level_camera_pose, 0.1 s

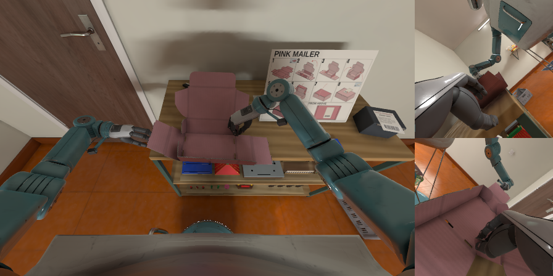R 125 483 353, 0 100 0, -100 0 -3, 0, tips 15 39 124, 22 51 124, 2 51 125. L -248 501 316, 67 74 -2, -74 67 2, 50, tips 15 -14 124, 21 -79 126, 4 -80 125. Base. Head 0 56. Camera 1299, 0 83 56, 100 0 0
R531621338500600500400500497000t500500500i500500500m500500500 L438625329567574498426567502050t500500500i500500500m500500500 B500500500 E500500

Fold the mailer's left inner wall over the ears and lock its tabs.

Rt504530485i497483491m502488494 Li501500500
